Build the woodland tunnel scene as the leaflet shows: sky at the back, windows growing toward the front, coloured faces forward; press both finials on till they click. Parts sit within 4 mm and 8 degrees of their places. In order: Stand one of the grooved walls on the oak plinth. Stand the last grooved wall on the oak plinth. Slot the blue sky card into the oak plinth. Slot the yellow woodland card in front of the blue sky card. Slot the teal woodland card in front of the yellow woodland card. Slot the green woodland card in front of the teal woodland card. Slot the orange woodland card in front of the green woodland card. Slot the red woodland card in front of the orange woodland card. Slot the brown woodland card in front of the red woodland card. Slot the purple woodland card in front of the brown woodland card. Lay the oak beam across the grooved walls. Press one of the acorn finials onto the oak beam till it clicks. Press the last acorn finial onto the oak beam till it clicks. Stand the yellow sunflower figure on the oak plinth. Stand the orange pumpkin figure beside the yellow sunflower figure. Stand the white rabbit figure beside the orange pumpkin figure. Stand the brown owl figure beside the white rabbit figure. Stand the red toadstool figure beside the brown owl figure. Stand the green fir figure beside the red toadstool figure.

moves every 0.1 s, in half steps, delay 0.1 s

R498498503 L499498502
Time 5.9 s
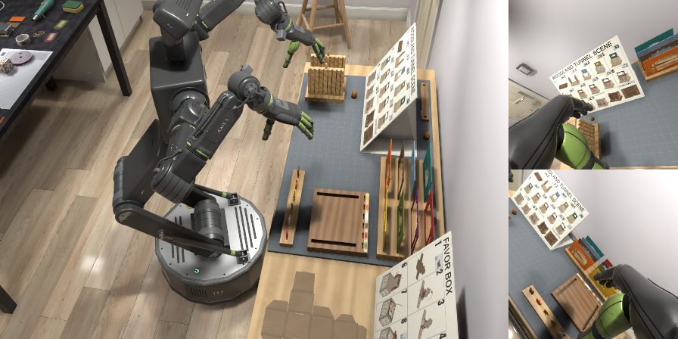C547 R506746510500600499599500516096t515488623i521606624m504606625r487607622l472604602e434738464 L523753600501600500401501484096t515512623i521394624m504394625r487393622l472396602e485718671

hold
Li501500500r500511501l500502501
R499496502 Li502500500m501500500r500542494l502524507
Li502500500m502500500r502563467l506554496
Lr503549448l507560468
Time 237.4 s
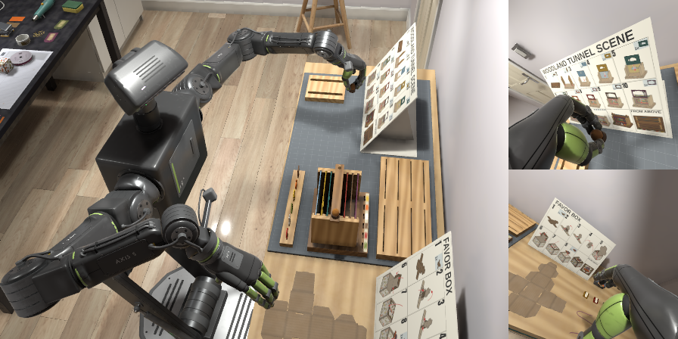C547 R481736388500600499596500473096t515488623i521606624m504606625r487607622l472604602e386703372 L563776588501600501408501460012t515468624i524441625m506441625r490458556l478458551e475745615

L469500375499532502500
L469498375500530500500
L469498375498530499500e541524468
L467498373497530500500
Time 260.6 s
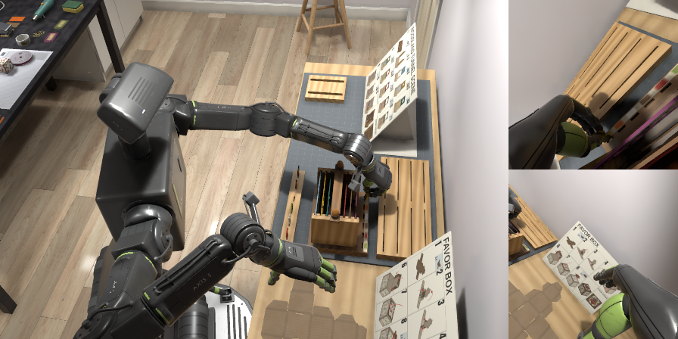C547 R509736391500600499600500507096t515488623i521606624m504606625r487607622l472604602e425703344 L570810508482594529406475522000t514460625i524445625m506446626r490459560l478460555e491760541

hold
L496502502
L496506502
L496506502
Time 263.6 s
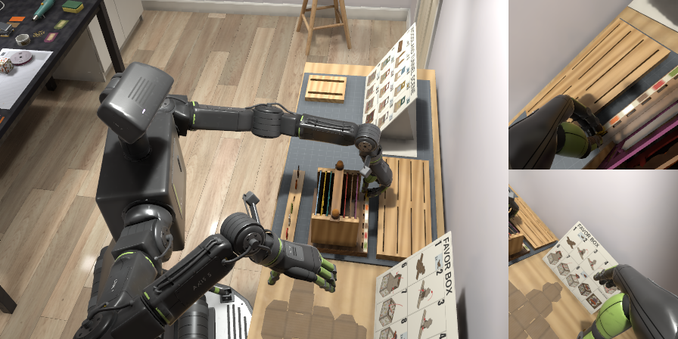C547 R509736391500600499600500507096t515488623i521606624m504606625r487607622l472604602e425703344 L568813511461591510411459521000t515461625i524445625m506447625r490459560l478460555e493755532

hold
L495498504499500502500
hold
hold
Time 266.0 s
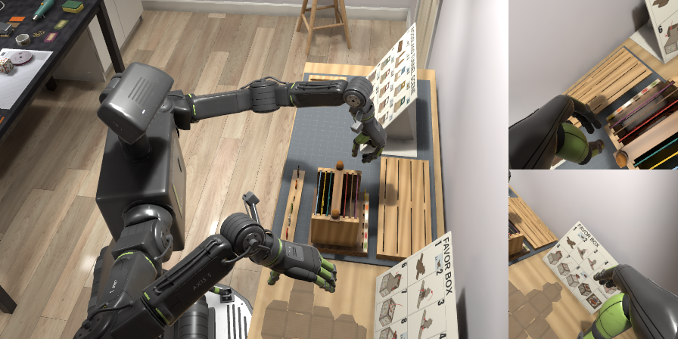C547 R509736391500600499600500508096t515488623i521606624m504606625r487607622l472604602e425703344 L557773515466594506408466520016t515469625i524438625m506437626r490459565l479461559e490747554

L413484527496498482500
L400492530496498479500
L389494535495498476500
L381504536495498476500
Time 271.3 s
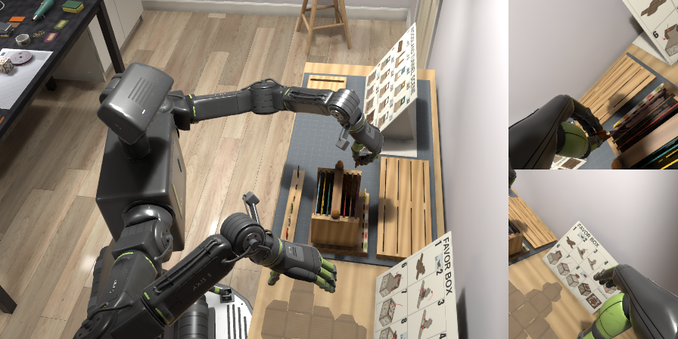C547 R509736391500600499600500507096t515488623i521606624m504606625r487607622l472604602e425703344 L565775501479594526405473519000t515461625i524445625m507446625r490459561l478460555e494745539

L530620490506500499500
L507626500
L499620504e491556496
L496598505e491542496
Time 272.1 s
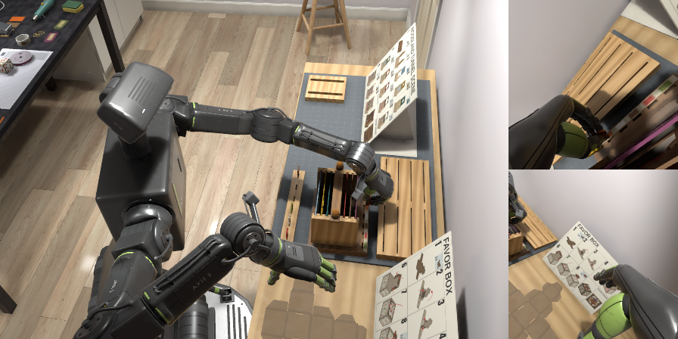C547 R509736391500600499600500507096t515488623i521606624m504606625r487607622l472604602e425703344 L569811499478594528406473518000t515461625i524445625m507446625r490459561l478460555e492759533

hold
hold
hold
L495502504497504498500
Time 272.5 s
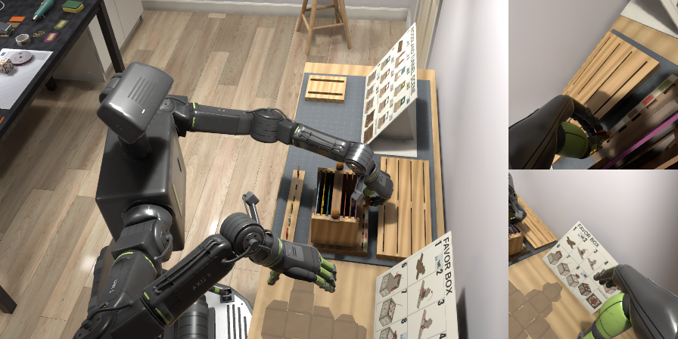C547 R509736391500600499600500507096t515488623i521606624m504606625r487607622l472604602e425703344 L569810500479594528405473518000t515461625i524445625m507446625r490459561l478460555e492759533

L491506506494508498500
L491506506494506498500
hold
hold
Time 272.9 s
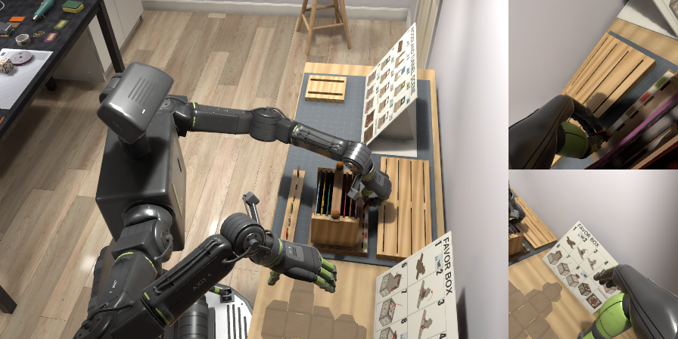C547 R509736391500600499600500507096t515488623i521606624m504606625r487607622l472604602e425703344 L568812500481595525406475523000t515461625i524445625m507446625r490459561l478460555e491762537

hold
hold
L499496502
L499498502
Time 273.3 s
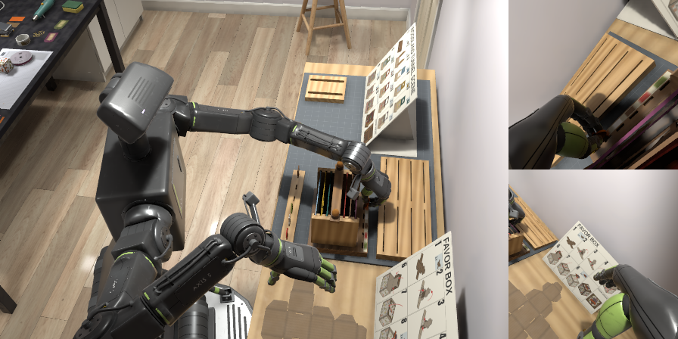C547 R509736391500600499600500507096t515488623i521606624m504606625r487607622l472604602e425703344 L568812500481595525406475523000t515461625i524445625m507446625r490459561l478460555e491762537

L498502503
L496506502
L496506502500498500500
L497504500
hold
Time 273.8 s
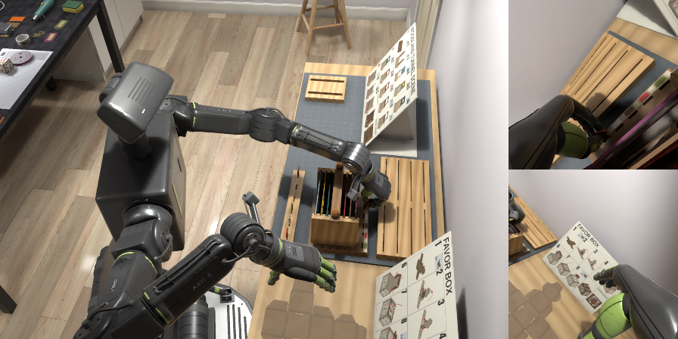C547 R509736391500600499600500507096t515488623i521606624m504606625r487607622l472604602e425703344 L568813500481595525406475522000t515461625i524445625m507446625r490459561l478460555e491762537

hold
L498498503498500499500
hold
hold
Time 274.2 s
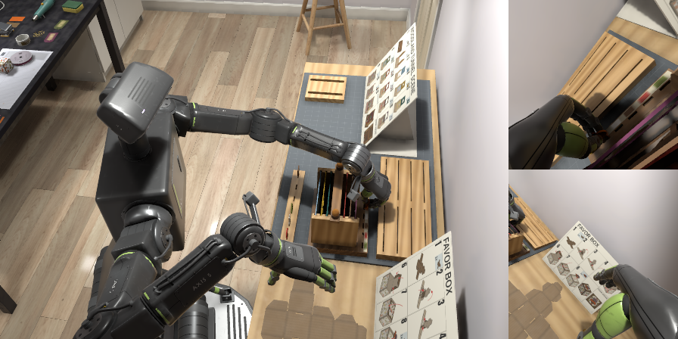C547 R509736391500600499600500507096t515488623i521606624m504606625r487607622l472604602e425703344 L568813500481595525406476522000t515461625i524445625m507446625r490459561l478460555e490762537

L496498499
L495498496497500500500
L497498498
hold
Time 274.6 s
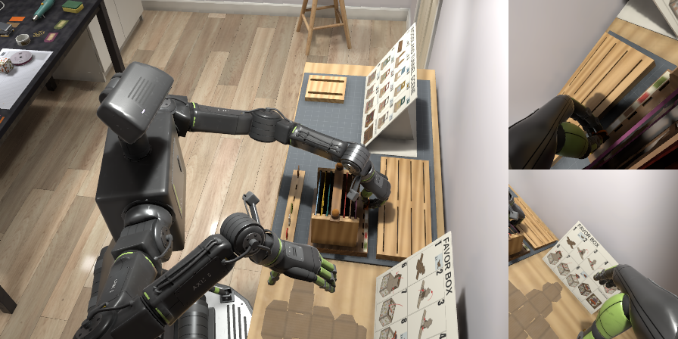C547 R509736391500600499600500507096t515488623i521606624m504606625r487607622l472604602e425703344 L568813499481595524406476522000t515461625i524445625m507446625r490459561l478460555e490763537

L498498503494498501500
L498498506490498503500
L496500509488498503500
L496500509488496503500
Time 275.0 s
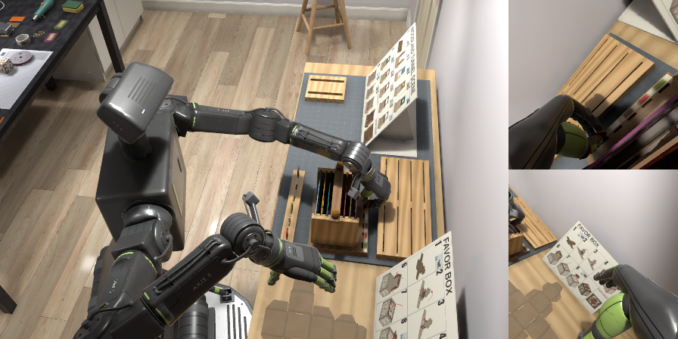C547 R509736391500600499600500507096t515488623i521606624m504606625r487607622l472604602e425703344 L568813500479596518406475523000t515461625i524445625m507447625r490459561l478460555e490763538

L496500509489496504500
L496502509489496504500
L496504509488496503500
L494506511488496503500
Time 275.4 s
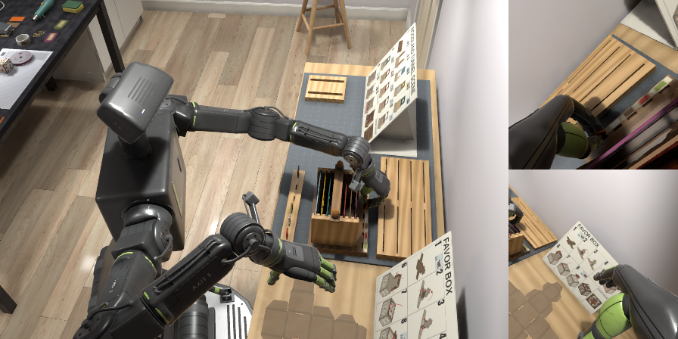C547 R509736391500600499600500507096t515488623i521606624m504606625r487607622l472604602e425703344 L567814501476597510406474522000t515461625i524445625m507447625r490459561l478460555e489764540

L494506511488496503500
L494508511488496503500
L495504506492498504500
hold
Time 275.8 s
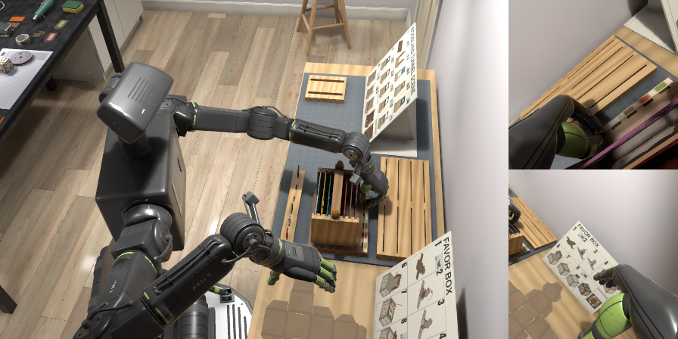C547 R509736391500600499600500507096t515488623i521606624m504606625r487607622l472604602e425703344 L566816502473596501406474522000t515461625i524445625m507447625r490459561l478460555e488766542

L496498502
hold
Lt501496499i500501500m500501500
Lt500499500
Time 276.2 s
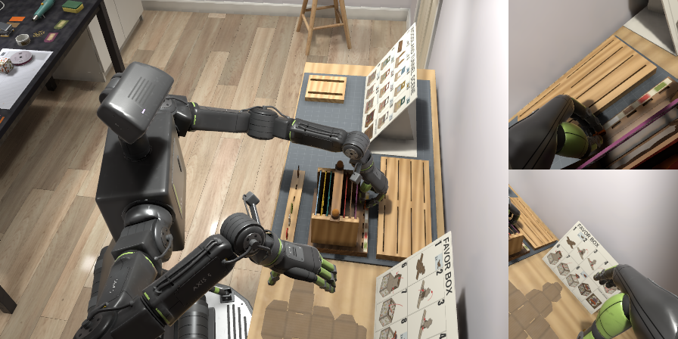C547 R509736391500600499600500507096t515488623i521606624m504606625r487607622l472604602e425703344 L566816502473596501406473522000t515461625i524445625m507447625r490459561l478460555e488766543

Lt500501500i500499500m500499500
Lt500503500i500497500m500497500
Li500496500m500496500
hold
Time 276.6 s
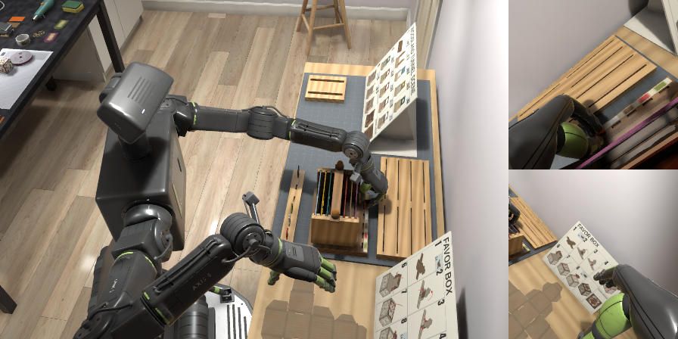C547 R509736391500600499600500507096t515488623i521606624m504606625r487607622l472604602e425703344 L566816502473596501406473522006t515464625i524443625m507444626r490459561l478460555e488766543

Li500499500r500500502l500500502
Ll501501503
L499494502i500501500r500500503
L499474502l500501502
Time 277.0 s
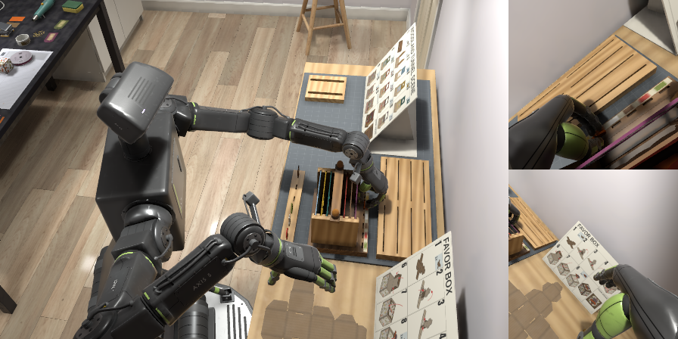C547 R509736391500600499600500507096t515488623i521606624m504606625r487607622l472604602e425703344 L566816502473596501406473522007t515465625i524442626m507442626r490459563l479461557e488766542

L499446502r500500502l500500502
L499416502r500500502
L497394500
L488384499498500499500e512450514
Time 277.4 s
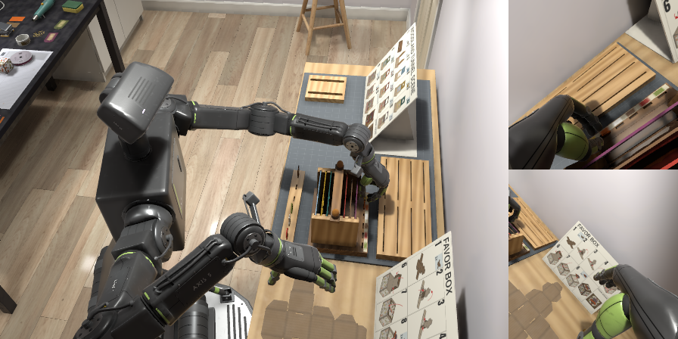C547 R509736391500600499600500507096t515488623i521606624m504606625r487607622l472604602e425703344 L566803503473596501406474522007t515465625i524442626m507442626r490459565l479461559e490759544

L475384497500500497500t500504500i500495500m500495500e505454524
L444404491500500493500e495478541
L416428485500498490500
L393462483498498489500
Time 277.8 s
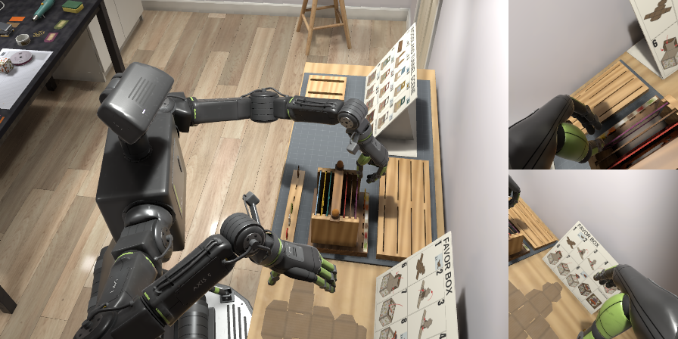C547 R509736391500600499600500507096t515488623i521606624m504606625r487607622l472604602e425703344 L558781501478597501405478521015t515468625i524438625m507438626r490459566l479461559e489755553

L381482479500500487500
L374496479501500486500
L375498477500498487500
L375502477500498487500
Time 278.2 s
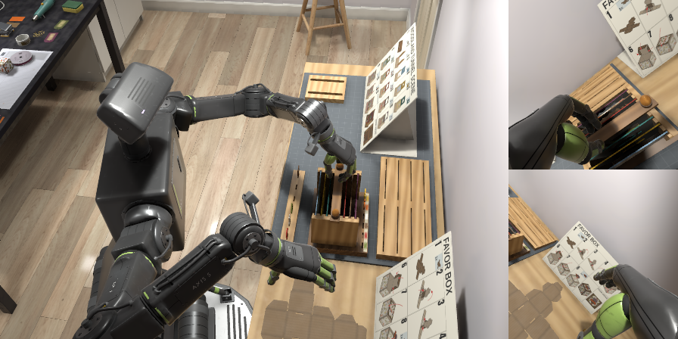C547 R509736391500600499600500507096t515488623i521606624m504606625r487607622l472604602e425703344 L531777496491600501402491520016t515469625i524438626m507437626r490459566l479461559e482761563

L377508478500498487500e483506522
L394540481501500488500e482508524
L418572486502500491500e475532517
L449596492e467552511
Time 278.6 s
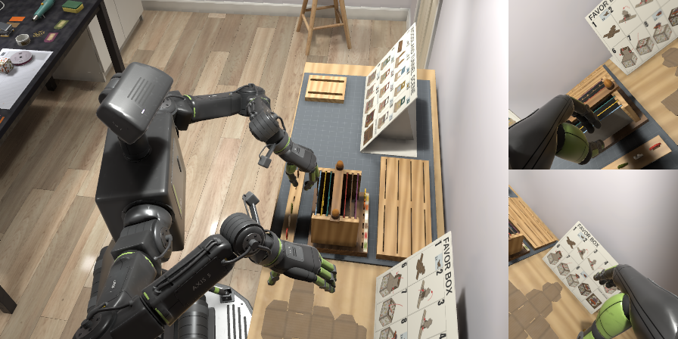C547 R509736391500600499600500507096t515488623i521606624m504606625r487607622l472604602e425703344 L511783492500600501402500519016t515469625i524438626m507437626r490459566l479461559e477766567

L477600498e463550513
L492586501
L496562502
L499530502
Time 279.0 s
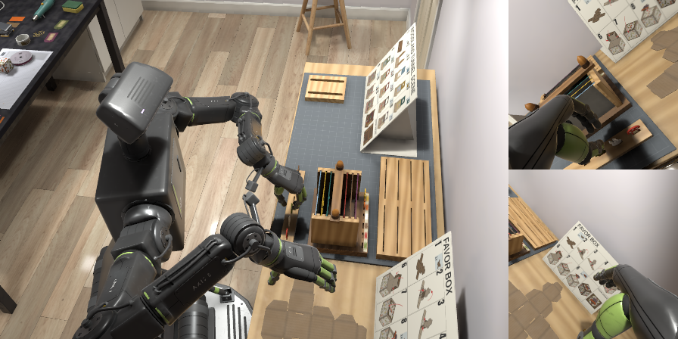C547 R509736391500600499600500508096t515488623i521606624m504606625r487607622l472604602e425703344 L507802491500600501402500519016t515469625i524438626m507437626r490459566l479461559e471774569

hold
hold
L496514502498500499500
L496530502t500499500i500502500m500502500
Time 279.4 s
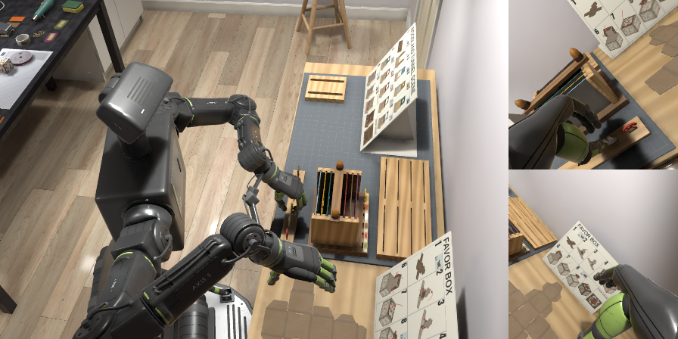C547 R509736391500600499600500507096t515488623i521606624m504606625r487607622l472604602e425703344 L507806491501600501402500519016t515469625i524438626m507437626r490459566l479461559e470775569

L496536502
L499534502498500499500
L499532502
L496528502
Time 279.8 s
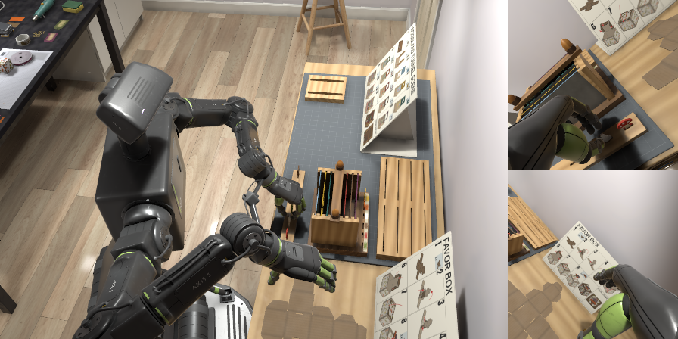C547 R509736391500600499600500507096t515488623i521606624m504606625r487607622l472604602e425703344 L507813491501600500402501519013t515468625i524439626m507439626r490459566l479461559e466779570

L496516502
hold
hold
Lt500493500i500506500m500506500
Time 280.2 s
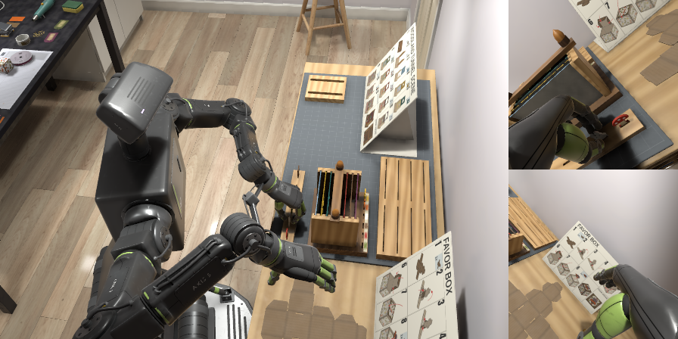C547 R509736391500600499600500507096t515488623i521606624m504606625r487607622l472604602e425703344 L507816491501600500402501519013t515468625i524439626m507439626r490459566l479461559e465780570

hold
Lt500493500i500506500m500506500
Lt500495499i500505499m500504499
Lt501494498i499503499r500500499l500500499
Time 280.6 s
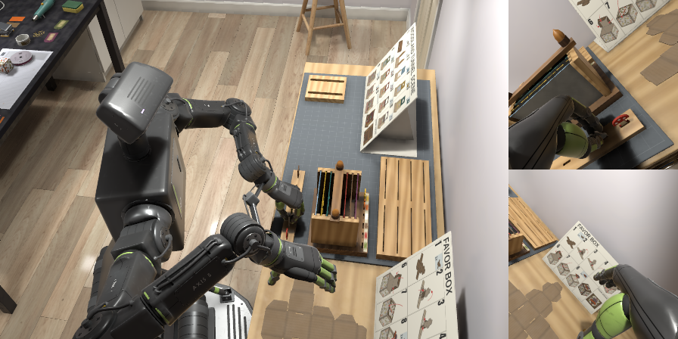C547 R509736391500600499600500507096t515488623i521606624m504606625r487607622l472604602e425703344 L507816491501600500402501519001t515461625i524445626m507445626r490459566l479461559e465780570

Lr500500497l500500498
Ll500500497
Lr500500497
Ll500499498
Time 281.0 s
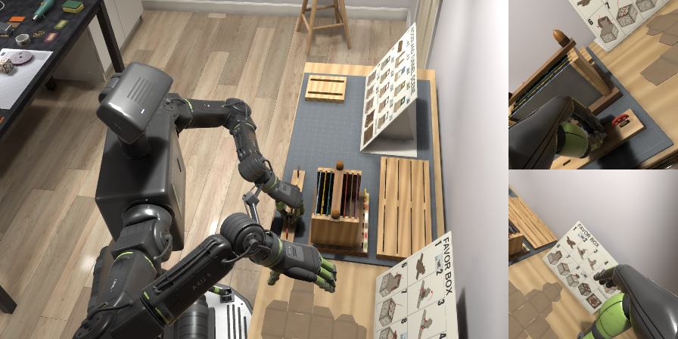C547 R509736391500600499600500507096t515488623i521606624m504606625r487607622l472604602e425703344 L507816491501600500402501519000t515460625i524446626m507446626r491459562l478461556e465780570

L499496502
L499488502
L499478502r499499499
L499468502
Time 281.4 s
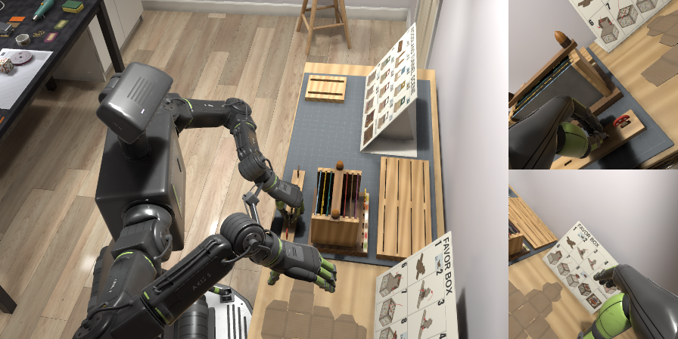C547 R509736391500600499600500507096t515488623i521606624m504606625r487607622l472604602e425703344 L507814491501600500402501518000t515460625i524446626m507446626r490459561l478460556e466779570

L497458500e518480499
L499434502
L502408501
L504390501
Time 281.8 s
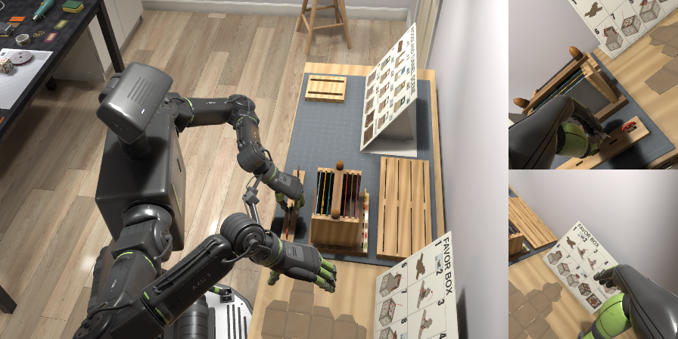C547 R509736391500600499600500507096t515488623i521606624m504606625r487607622l472604602e425703344 L507797491501600500402501519000t515460625i524446626m507446626r490459561l478460555e471774569

L512384501503500502500
L539390501505500506500e553430472
L570406500508502509500e551408478
L596432499513502510500e545414473
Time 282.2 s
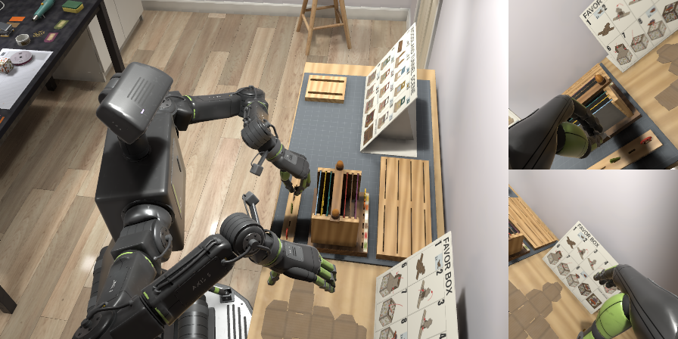C547 R509736391500600499600500507096t515488623i521606624m504606625r487607622l472604602e425703344 L518776491497600505402496519000t515460625i524446626m507446626r490459561l478460555e482759564

L610456499514502511500t500496498m499503498l501500499e539436457
L619478501516500512500e535456446
L622492501514500511500e533464435
L619500501514502511500e530464430
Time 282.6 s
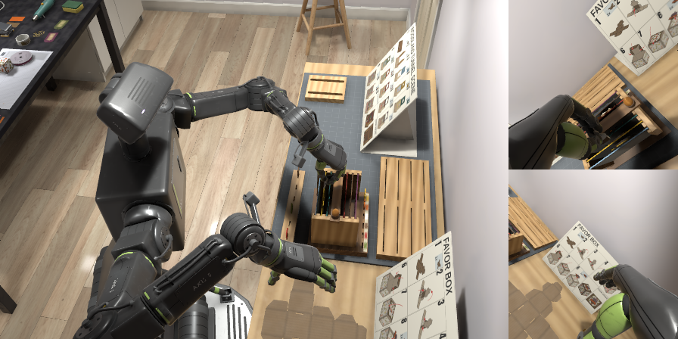C547 R509736391500600499600500507096t515488623i521606624m504606625r487607622l472604602e425703344 L540772491487598515403485519000t515461624i524446626m506447625r490459561l479460555e490747553

L616508501516502509500t500495499m500501500
L603528502515502506500
L590550502514502505500
L566576504509502504500
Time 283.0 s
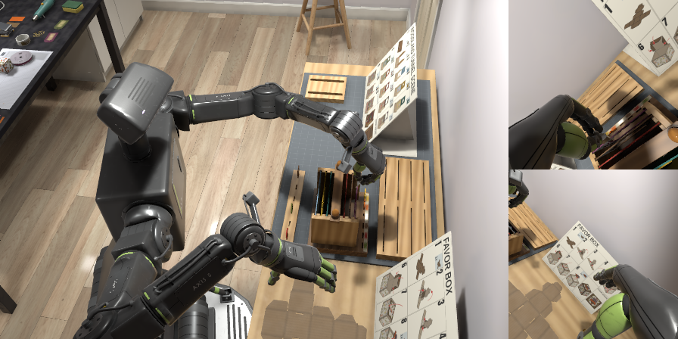C547 R509736391500600499600500507096t515488623i521606624m504606625r487607622l472604602e425703344 L564779491479594526405473518000t514461624i524446626m506446625r490459561l479460555e495741535

L536602505506500502500
L514618505
L502614504
L496596502
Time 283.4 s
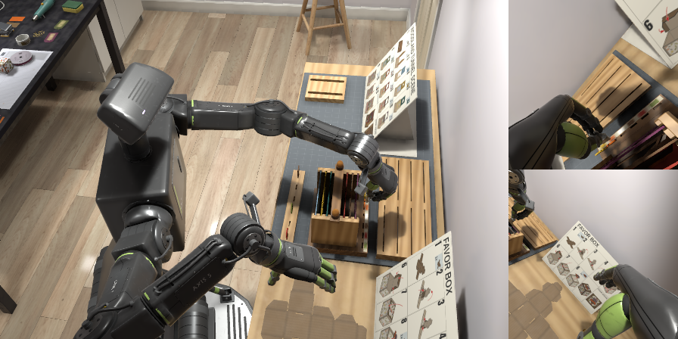C547 R509736391500600499600500507096t515488623i521606624m504606625r487607622l472604602e425703344 L568799491477593528406472518000t514461624i524446626m506446625r490459561l479460555e494751529

L496570502
L496542502
hold
hold
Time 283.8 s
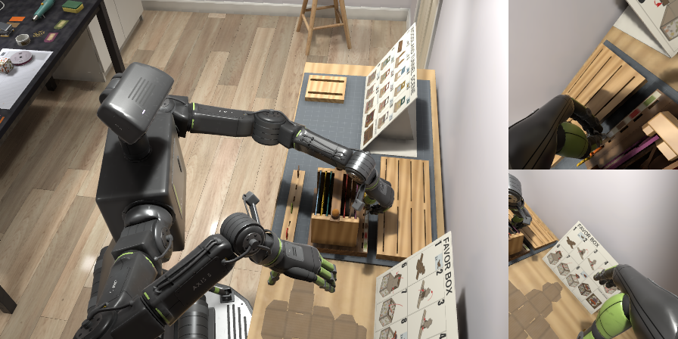C547 R509736391500600499600500507096t515488623i521606624m504606625r487607622l472604602e425703344 L568810491478594528405473518000t514461624i524446626m506446625r490459561l479460555e493756528

hold
hold
hold
L494504501498502496500e499500512
L492508501495504494500
